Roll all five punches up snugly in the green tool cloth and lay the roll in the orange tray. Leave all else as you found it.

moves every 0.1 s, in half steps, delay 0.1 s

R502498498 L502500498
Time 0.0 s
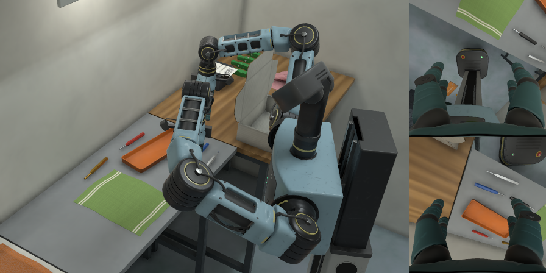C534 R518745653500600500489500401112t519434631i519566631m481566631r481434631e591673639 L506730554500600500512500599112t519566631i519434631m481434631r481566631e502688479

B503502495
B510508484
B520516468
L496500494 B529523453
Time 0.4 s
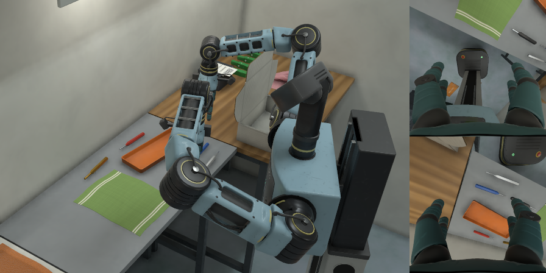C534 R519745653500600500486500401112t519434631i519566631m481566631r481434631e592673638 L504730555500600500515501599112t519566631i519434631m481434631r481566631e499688480

B537528441
B542531433
B544533429
B544532429
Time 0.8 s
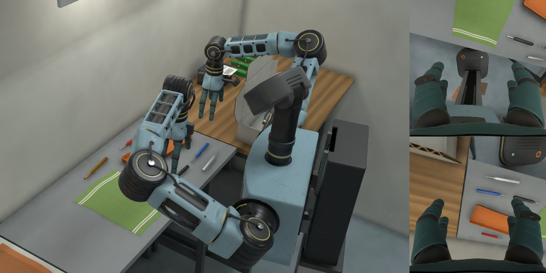C534 R524744653500600500468500405112t519434631i519566631m481566631r481434631e593673627 L492730560500600500532500595112t519566631i519434631m481434631r481566631e477689486

B541530434
B535526443
B527521456
B518514471
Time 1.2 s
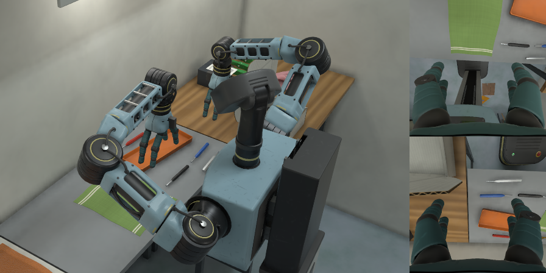C534 R530745654500600500451500413112t519434631i519566631m481566631r481434631e594673614 L481730568500600500549500587112t519566631i519434631m481434631r481566631e452688498

B508507487
hold
hold
hold
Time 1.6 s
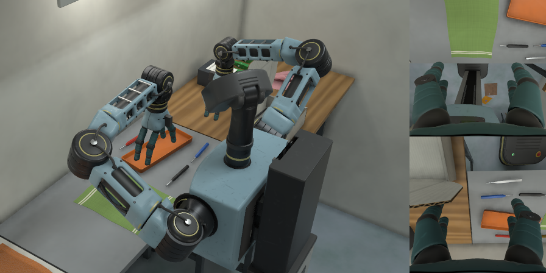C534 R532745653500600500448500414112t519434631i519566631m481566631r481434631e594673610 L480730569500600500552500585112t519566631i519434631m481434631r481566631e445688502

hold
hold
hold
hold
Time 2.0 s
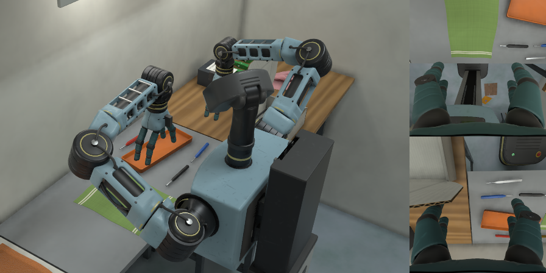C534 R532745654500600500448500414112t519434631i519566631m481566631r481434631e593673610 L480730569500600500552500585112t519566631i519434631m481434631r481566631e446688502

hold
hold
hold
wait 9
R476506483500486500500t500511500i500490500m500490500r500510500 L461500477500474500500t500489500i500511500m500511500r500489500
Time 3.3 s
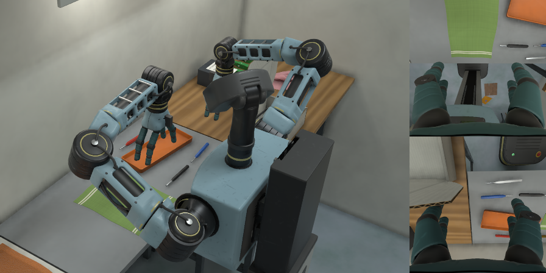C534 R532745654500600500448500414112t519434631i519566631m481566631r481434631e593673610 L480730569500600500552500585112t519566631i519434631m481434631r481566631e445688502

R449514467500472500500t500512500i500488500m500488500r500512500 L421500456500446500500t500488500i500512500m500512500r500488500
R421524452500454500500t500511500i500489500m500489500r500511500 L384500435500422500500t500489500i500511500m500511500r500489500
R409532446500440500500t500510499i500490499m500490499r500510499 L366500425500412500500t500489499i500511499m500511499r500489499
R423542452500428502500t500511498i500489499m500489499r500511499 L362498423500408500500t500489500i500511500m500511500r500489500
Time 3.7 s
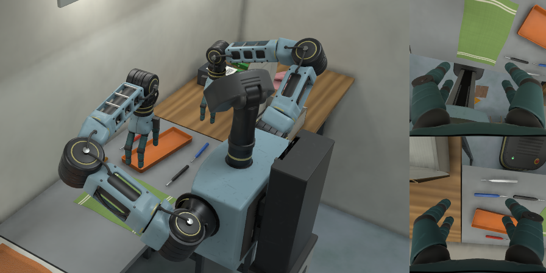C534 R524747649501600500463500407091t519447631i519554632m481554632r481446632e590674613 L468730563500600500526500597092t519554631i519446631m481446631r481554631e441689494

R445548463500420502500t500511493i500489496m500489496r500511496 L362498423500406500500t500488500i500511500m500511500r500489500
R471552477500414502500t500515486i500488489m500488489r500512489 L362498423498404500500t500488500i500512500m500512500r500488500
R488554486500412502500t500516483i500483482m500483482r500517482 L362498421498404502500t500488500i500511500m500511500r500488500
R500556492500412502500t500513486i500485484m500485484r500515484 L360500421498404502500t500488500i500511500m500511500r500488500
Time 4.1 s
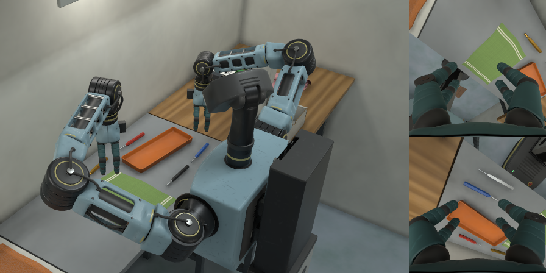C534 R515755644501600500506500400060t519464622i519540625m481540625r481460625e585678620 L445730551501600500474500596063t519539631i519459631m481459631r481541631e436690478

R508556496500412500500t500509491i500489488m500489488r500511488 L360500421498406502500t500488500i500512500m500512500r500488500
R512556500500412500500t500508495i500492492m500492492r500509492 L362500423500408502500t500489500i500512500m500512500r500488500e499504442
R514556502500412500500t500502498i500493496m500493496r500507496 L374498429500416502500t500495500i500511500m500511500r500489500
R514560502500412500500t500503499i500498498m500498498r500502498 L411498450500440502500t500496500i500506500m500506500r500494500
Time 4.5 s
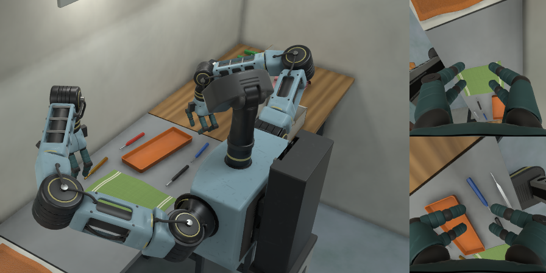C534 R516764643500600500553500415032t519477609i519525610m481525610r481475610e586685624 L423730539501600500429500571036t519524631i519472631m481472631r481528631e434692466

R514564500500416500500i500497499m500497499r500503499 L451498471498466502500t500497499i500503499m500503499r500497499
R512570500500432500500t500502499i500498498m500498498r500503498 L482498488t500491498i500510497m500510497r500490497
R510570500500452502500t500503498i500494497m500494497r500506497 Lt500499500i500502500m500502500r500499500
R506552500t500501499i500498499m500498499r500502499 L500498498500498500500t500502501
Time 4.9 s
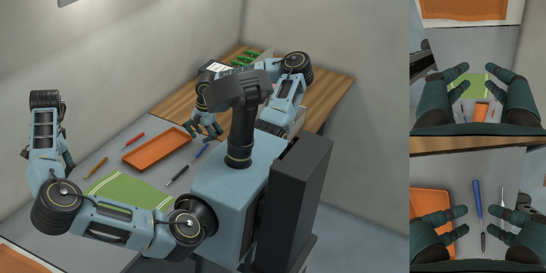C534 R517775644500600500584499446027t519479609i519522609m481522609r481479609e587692627 L414730534500600500416500555022t519518630i519480630m481480630r481520630e434693462

Rt500503499i500496499m500496499r500503499 Lr500503501
R502508498502496500500t500499502i500501502m500501502r500498502
hold
Rt500498501
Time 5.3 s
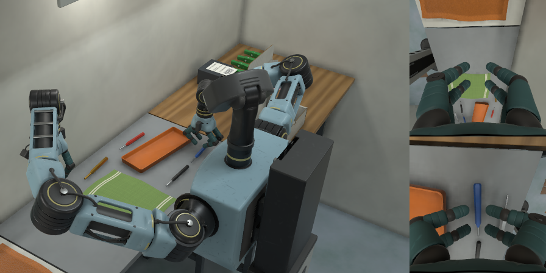C534 R518780644500600500588500453023t519480609i519519608m481519608r481481608e587695629 L414730534500600500416500554027t519522631i519479631m481479631r481522631e434692462

hold
Ri500501500m500501500
hold
R502498496 L502500496
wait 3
R504512498
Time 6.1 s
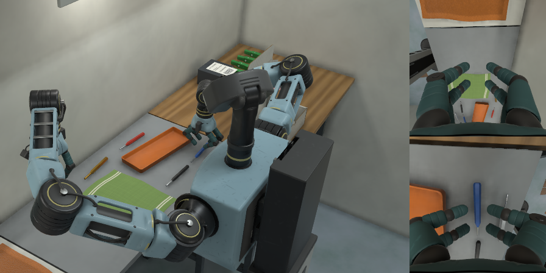C534 R518780644500600500588500453026t519479609i519521609m481521609r481479609e587695629 L414730534500600500416500554027t519522631i519478631m481478631r481522631e434692462

R504524498
R504534498
R502536498
R502534498
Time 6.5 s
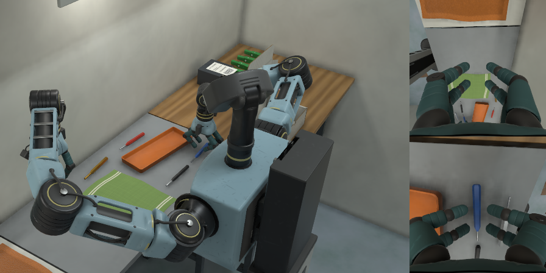C534 R518784644500600500588500453026t519479609i519521609m481521609r481479609e586697629 L414730534500600500416500554027t519522631i519478631m481478631r481522631e434693462

R502530498
R502520498
hold
R502504498
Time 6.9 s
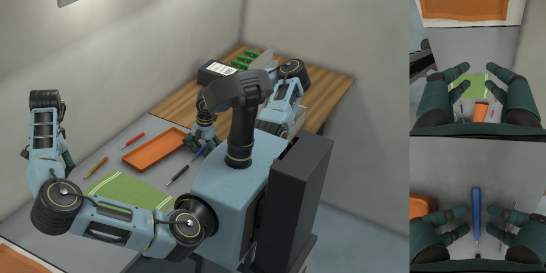C534 R518789644500600500588500453026t519479609i519521609m481521609r481479609e586700631 L414730534500600500416500554027t519522631i519478631m481478631r481522631e434693462

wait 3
R502496498
R502490498
hold
hold
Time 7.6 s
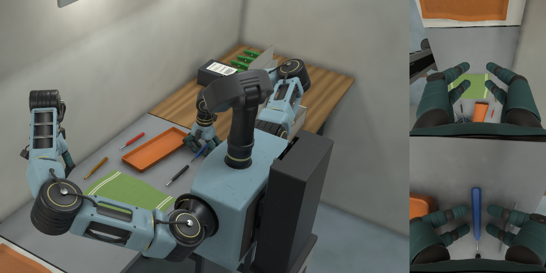C534 R518788644500600500588500453026t519479609i519521609m481521609r481479609e586700631 L414730534500600500416500554027t519522631i519478631m481478631r481522631e434693462

hold
R502496498
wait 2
Rt500505500i500495500m500495500r500505500
hold
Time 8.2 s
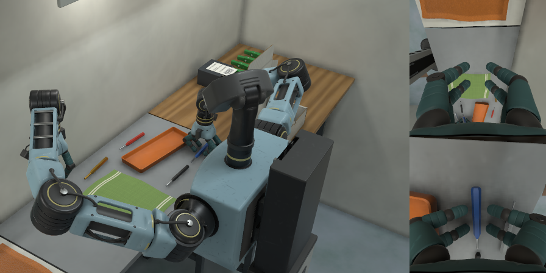C534 R518788644500600500588500453026t519479609i519521609m481521609r481479609e586699630 L414730534500600500416500554027t519522631i519478631m481478631r481522631e434693462

Rt500505500i500495500m500495500r500505500
Rt500505500i500495500m500495500r500505500
Rt500505500i500495500m500495500r500505500
Rt500505500i500495500m500495500r500505500
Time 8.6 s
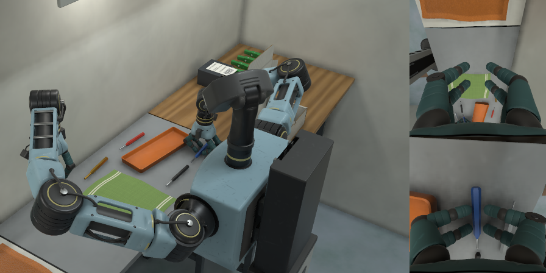C534 R518788644500600500588500453015t519485609i519516609m481516609r481484609e586699630 L414730534500600500416500554027t519522631i519478631m481478631r481522631e434693462

Rt500505500i500495500m500495500r500505500
Rt500505500i500495500m500495500r500505500
Rt500503500i500497500m500495500r500505500
Rt500502498i500496497m500496497r500504497
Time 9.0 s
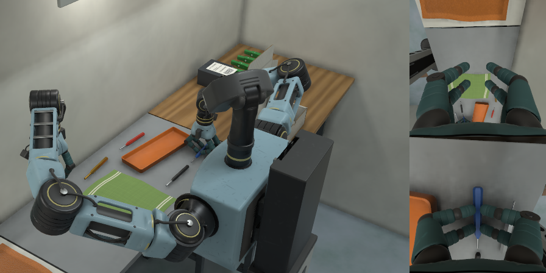C534 R518788644500600500588500453004t519491609i519510610m481510609r481490610e586699630 L414730534500600500416500554027t519522631i519478631m481478631r481522631e434692462

Rr500504496e506518502
Re516548504
Ri500496497e524570503
Rt500503498i500495497m500495497r500504497e524574501
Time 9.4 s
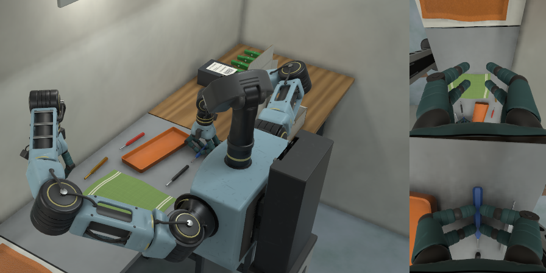C534 R518788644500600500588500453004t519490609i519510609m481510609r481490609e587701630 L414730534500600500416500554027t519522631i519478631m481478631r481522631e434693462

Re520564500
Rt500504497i500494496m500494496r500506496
Re508538500
R500498496i500493495m500493495r500507495
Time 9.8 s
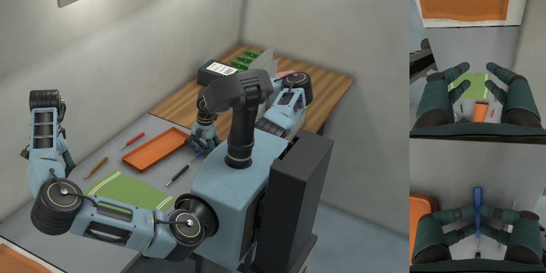C534 R518788644500600500588500453003t519490609i519510609m481510609r481490609e591711630 L414730534500600500416500554027t519522631i519478631m481478631r481522631e434693462

Re504526502
Rt500505496i500492494m500492494r500508494
Rt500506496m500491493
Rt500506495i500491493r500509493e500518500 Le498500502
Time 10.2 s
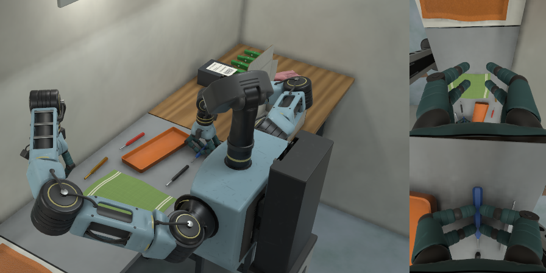C534 R518788644500600500588500453003t519490609i519510609m481510609r481490609e592714630 L414730534500600500416500554027t519522631i519478631m481478631r481522631e434693462

Ri500490492m500490492
Rt500507495r500510492
Ri500489492m500489491r500511492
R500484498
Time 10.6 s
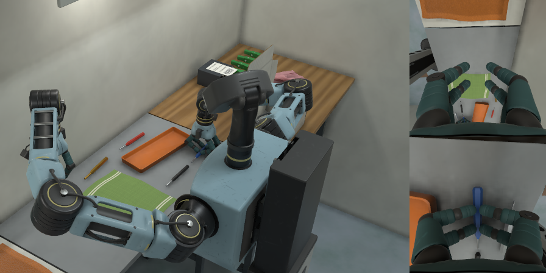C534 R518788644500600500588500453003t519491608i519510609m481510609r481491609e592716630 L414730534500600500416500554027t519522631i519478631m481478631r481522631e434693462

R500464496t500508494i500488491m500488490r500512491e502498500
R488440486e496500502
R473424469t500508493i500487489m500487488r500513489
R447434443500502500500e462518519
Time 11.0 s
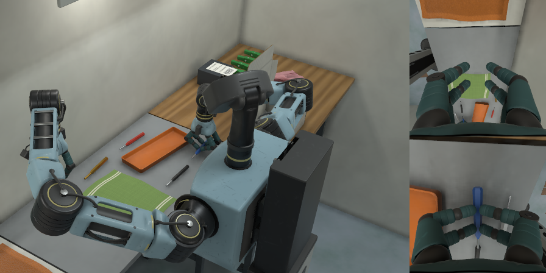C534 R517782643500600500588500453003t519491608i519510609m481510609r481491609e592716630 L414730534500600500416500554027t519522631i519478631m481478631r481522631e434693462

R424458418t500509492i500486488m500486487e433522532 Le500494500
R408480400500504500500r500514488e407528536
R397492390t500510492i500485487m500485486r500515487e387528537
R393494386500504500500e369524531
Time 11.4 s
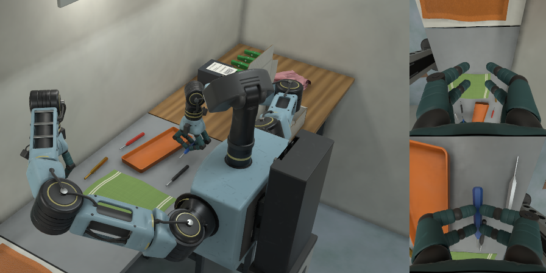C534 R506776630500600500587500451003t519491608i519510609m481510609r481491609e584719633 L414730534500600500416500554027t519522631i519478631m481478631r481522631e434692462

R395496388500504500500i500484486m500484485r500516486
R397498388500504500500
R397498386500504500500t500511491i500484485m500483484r500516485
R397498386 L502498498
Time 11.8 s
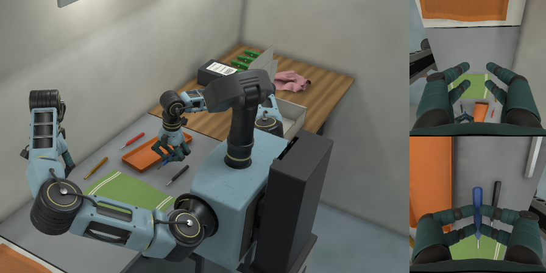C534 R488775613501600500586500450003t519491608i519509608m481509609r481491609e563723638 L414730534500600500416500554027t519522631i519478631m481478631r481522631e434692462

R397498386498504502500t500512490i500483484m500483483r500517484
R397498386498504502500
R397498388500504502500i500482483m500482482r500518483
R401506392500504502500e375504443
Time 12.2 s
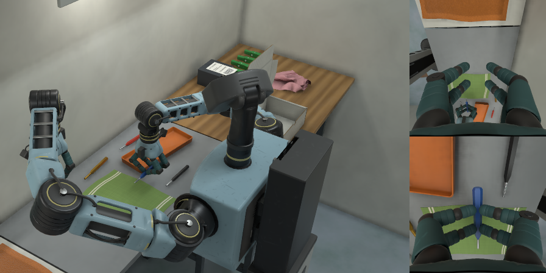C534 R472775595501600500585499448003t519491608i519509608m481509609r481491609e540727634 L414730534500600500416500554027t519522631i519478631m481478631r481522631e434692462

R412516402500504502500e391506439
R434534426
R459550455
R481558478
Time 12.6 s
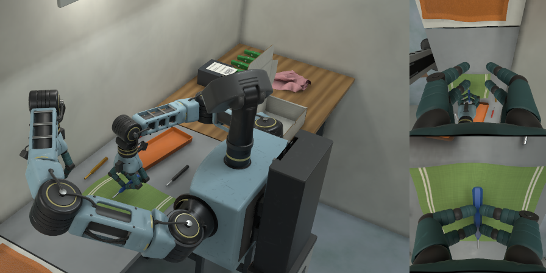C534 R458778580501600501584499446002t519491608i519509608m481509609r481491609e521728625 L414730533500600500416500554027t519522631i519478631m481478631r481522631e434692462

R494556494
R500540500
hold
hold
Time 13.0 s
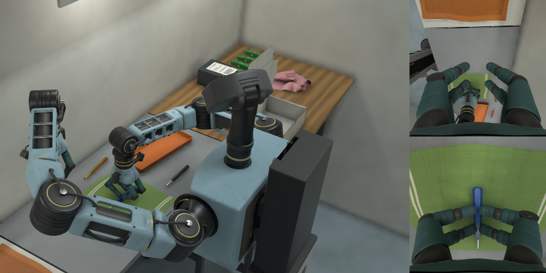C534 R456787578501600500584500446002t519491608i519509608m481509609r481491609e518732622 L414730534500600500416500554027t519522631i519478631m481478631r481522631e434692462

R504502500
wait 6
Rt500508494i500488490m500488490r500512491
Rt500501499i500498499m500498499r500502499
Rt500498500i500502500m500502500r500498500
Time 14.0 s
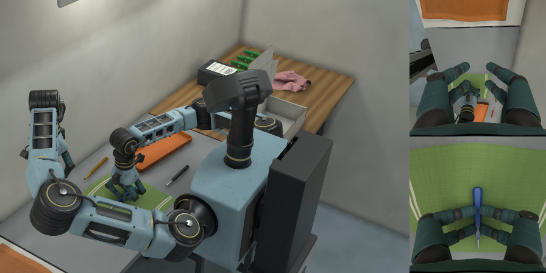C534 R456787578500600500584500446003t519491608i519509608m481509609r481491609e519732622 L414730534500600500416500554027t519522631i519478631m481478631r481522631e434692462

Rt500496500i500504500m500504500r500496500
Rt500492500i500508500m500508500r500491500
Rt500490500i500511500m500511500r500488500
Ri500508500m500508500r500492500
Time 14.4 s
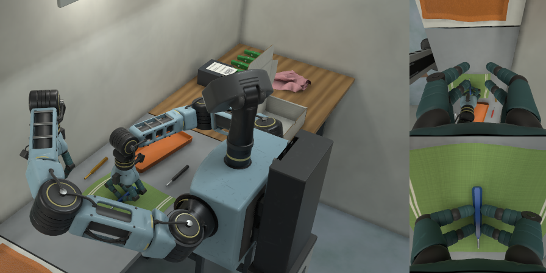C534 R456787578500600500584500446010t519487608i519513609m481513609r481487609e519732622 L414730534500600500416500554027t519522631i519478631m481478631r481522631e434692462

Rt500496500
hold
hold
R502488500
R504460502
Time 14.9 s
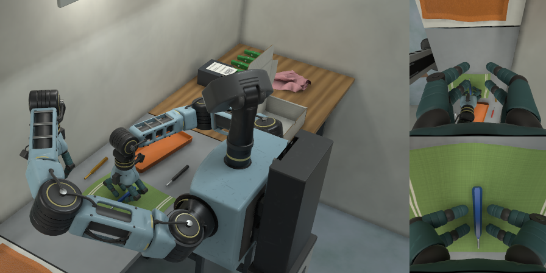C534 R456787578500600500584500446026t519479609i519521609m481521609r481479609e519732622 L414730534500600500416500554027t519522631i519478631m481478631r481522631e434692462

R516434510
R545424529
R577434552500498500500
R608456573500496500500
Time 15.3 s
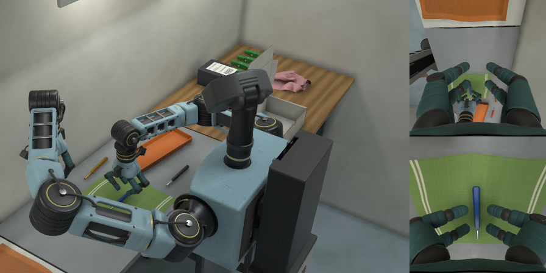C534 R459779580500600500584500446026t519479609i519521609m481521609r481479609e521729625 L414730533500600500416500554027t519522631i519478631m481478631r481522631e434692462

R628478587500494500500
R638492595500494498500
R642498595500494498500
R644500595500494498500
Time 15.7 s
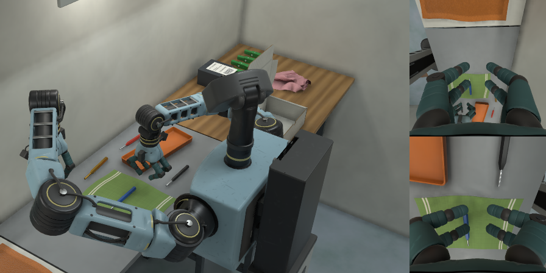C534 R477774593499600500586501448026t519479609i519521609m481521609r481479609e541726635 L414730534500600500416500554027t519522631i519478631m481478631r481522631e434692462

R644500595500494498500
R644500595500494498500
R642500595500494496500
R640502593500494498500
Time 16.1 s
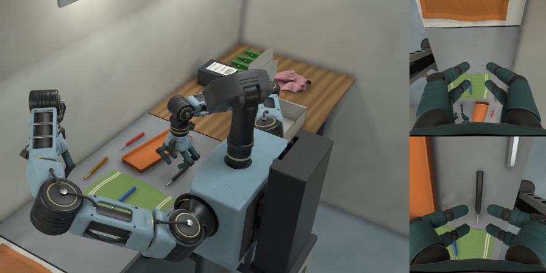C534 R499774608499600500587501451026t519479609i519521609m481521609r481479609e571722637 L414730534500600500416500554027t519522631i519478631m481478631r481522631e434692462

R628510585500494498500
R604530566
R571542544502496498500
R539534523502498498500
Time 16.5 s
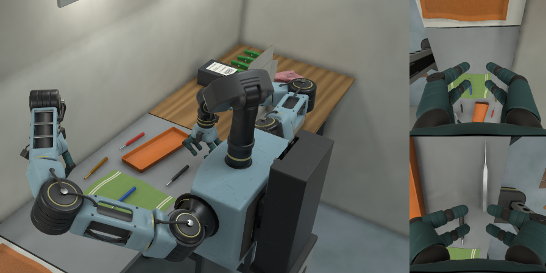C534 R520776622499600499589501454026t519479609i519521609m481521609r481479609e596715628 L415730534500600500416500554027t519522631i519478631m481478631r481522631e434692462

hold
R506506502
hold
hold
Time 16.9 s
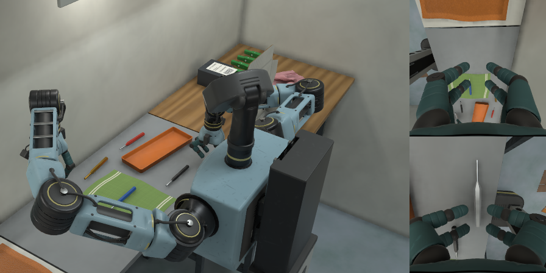C534 R524780625500600500589500455026t519479609i519521609m481521609r481479609e600713625 L414730534500600500416500554027t519522631i519478631m481478631r481522631e434692462

hold
hold
hold
R500498496
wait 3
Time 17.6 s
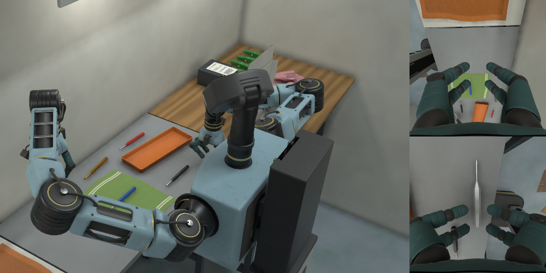C534 R524780625500600500589500455026t519479609i519521609m481521609r481479609e600713625 L414730534500600500416500554027t519522631i519478631m481478631r481522631e434692462

R500516498
R500532498
R500542498
R500540498
R502526498
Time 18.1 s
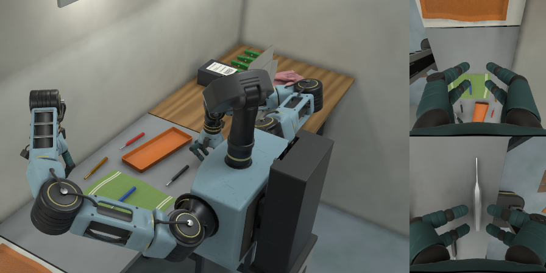C534 R524784625500600500589500455026t519479609i519521609m481521609r481479609e599713626 L414730534500600500416500554027t519522631i519478631m481478631r481522631e434692462

R502514498
hold
hold
hold
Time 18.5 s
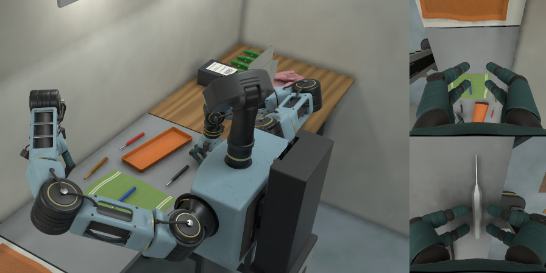C534 R524788625500600500589500455026t519479609i519521609m481521609r481479609e598714626 L414730534500600500416500554027t519522631i519478631m481478631r481522631e434692462

Rt500504500i500495500m500495500r500505500
hold
Rt500504500m500495500r500505500
Rt500504500i500495500m500495500r500505500
Rt500504500i500495500m500495500r500505500
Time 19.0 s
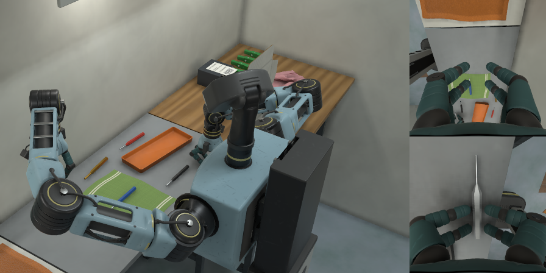C534 R524788625500600500589500455018t519483608i519517609m481517609r481483609e598714626 L414730534500600500416500554027t519522631i519478631m481478631r481522631e434692462

Rt500504500i500495500m500495500r500505500
Rt500504500i500495500m500495500r500505500
Rt500504500i500495500m500495500r500505500
Rt500504500i500495500m500497500r500501500
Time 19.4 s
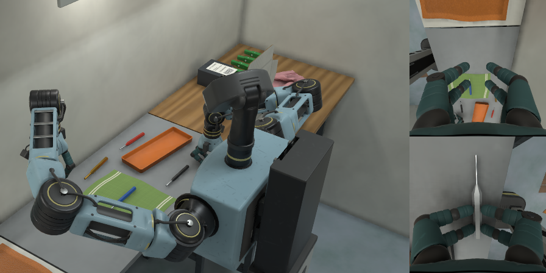C534 R524788625500600500589500455008t519488608i519511609m481511609r481489609e598714626 L414730534500600500416500554027t519522631i519478631m481478631r481522631e434692462

Rt500501499i500497498m500497498r500504498
R500496500t500501498i500497497m500496496r500505496
R500482500
R498462498r500504497
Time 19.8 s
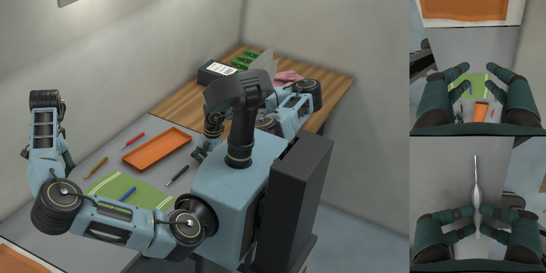C534 R524788625500600500589500455004t519489608i519509609m481510609r481490609e598714626 L414730534500600500416500554027t519522631i519478631m481478631r481522631e434692462

R486438488t500502499i500497498m500496497
R467426475500502500500i500496497m500495497r500505497
R437438453t500503498r500506496
R408462436500504500500i500495496m500494496
